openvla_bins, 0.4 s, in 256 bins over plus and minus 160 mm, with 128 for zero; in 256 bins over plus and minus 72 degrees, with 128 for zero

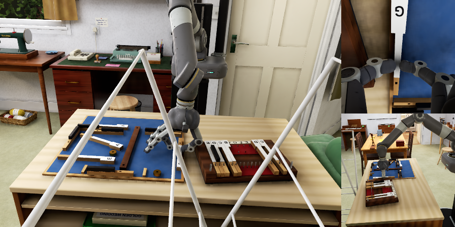R 33 135 1012, -9 91 42, -100 -10 0, 5, tips 0 -16 158, 30 117 163, 0 12 160, -30 117 164. Base. Camera 570, 3 -91 -42

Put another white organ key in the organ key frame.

129 113 121 128 128 128 0 128 128 128 128 120 133 128 127 127 128 120 133 128 128 128
